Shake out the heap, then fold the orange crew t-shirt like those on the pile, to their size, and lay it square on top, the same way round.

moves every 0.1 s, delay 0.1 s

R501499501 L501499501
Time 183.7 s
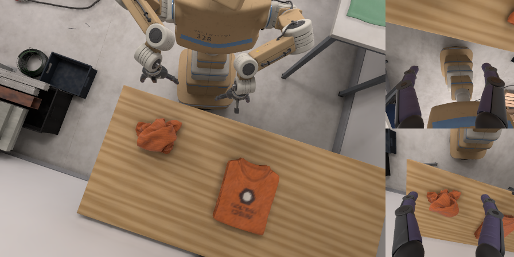C584 R463718327500600500600500494126t500426646i500574647e446654382 L545745314500600500400500506126t500575646i500426647e588669351

B502499498
B508497494
R500499501 B516493487
B523489481
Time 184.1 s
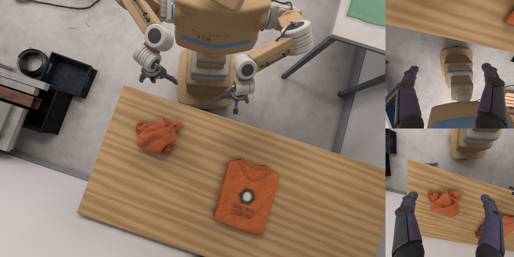C584 R460718326500600500600500492126t500426646i500574647e444654380 L542745310500600500400500508126t500575646i500426647e585669347

B530486476
B535484471
B538483468
B541481466
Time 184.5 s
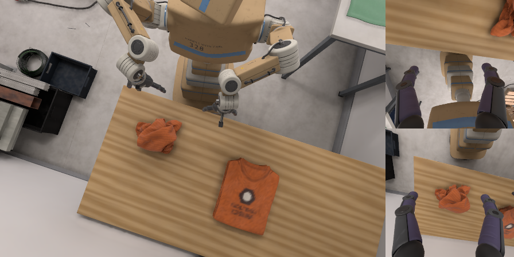C584 R445718318500600500599500484126t500426646i500574647e434654374 L525745295500600500401500516126t500575646i500426647e571669328

B542481466
B543481465
B539482468
B535484472
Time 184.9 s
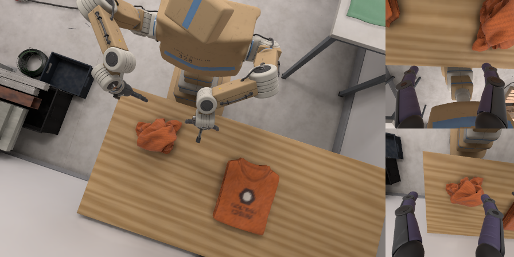C584 R426718309500600500597500474126t500426646i500574647e420654367 L504745279500600500403500526126t500575646i500426647e553669308

B529487476
B523489481
B516493487
hold
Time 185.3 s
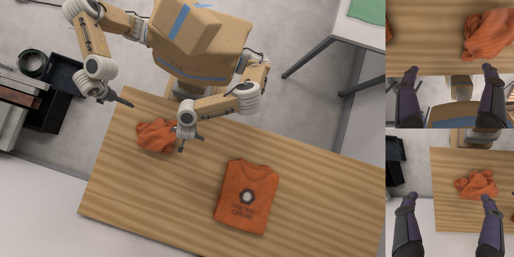C584 R414718306500600500595500468126t500426646i500574647e413654364 L490745272500600500405500531126t500575646i500426647e542669297

hold
hold
hold
hold
